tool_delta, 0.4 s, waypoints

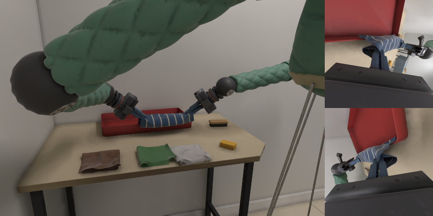R 123 322 1029, -79 61 6, 62 78 10, 4. L -89 322 974, 72 61 34, 64 -77 2, 3. Base. Camera 417, 0 28 96, 100 0 0

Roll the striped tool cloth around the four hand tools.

R505490495499498494502 L506508493501499501497 B500500500
